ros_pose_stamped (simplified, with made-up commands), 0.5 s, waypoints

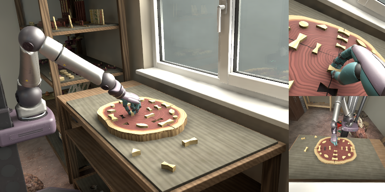R 490 -215 62, 8 23 -97, 98 -17 4, 3, tips 16 37 124, 24 55 125, 7 56 124, -10 43 56, -22 42 51. Base. Camera -97 -1412 582, 46 83 -31, 86 -50 -6
pose: {position: {x: 0.4904, y: -0.2152, z: 0.0620}, orientation: {x: -0.757, y: -0.642, z: -0.107, w: 0.062}}
gripper: {position: 0.0034}
thumb: {thumb_x: 0.0155, thumb_y: 0.0369, thumb_z: 0.1239}
index: {index_x: 0.0240, index_y: 0.0551, index_z: 0.1252}
middle: {middle_x: 0.0069, middle_y: 0.0556, middle_z: 0.1238}
ring: {ring_x: -0.0100, ring_y: 0.0434, ring_z: 0.0556}
little: {little_x: -0.0218, little_y: 0.0416, little_z: 0.0509}
base: {forward: 0.0000, left: 0.0000, turn_left: 0.000}

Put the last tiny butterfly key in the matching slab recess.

pose: {position: {x: 0.4899, y: -0.2153, z: 0.0697}, orientation: {x: -0.756, y: -0.642, z: -0.109, w: 0.066}}
gripper: {position: 0.0234}
thumb: {thumb_x: 0.0155, thumb_y: 0.0252, thumb_z: 0.1243}
index: {index_x: 0.0242, index_y: 0.0696, index_z: 0.1261}
middle: {middle_x: 0.0069, middle_y: 0.0673, middle_z: 0.1250}
ring: {ring_x: -0.0100, ring_y: 0.0424, ring_z: 0.0576}
little: {little_x: -0.0211, little_y: 0.0408, little_z: 0.0516}
base: {forward: 0.0000, left: -0.0001, turn_left: 0.000}
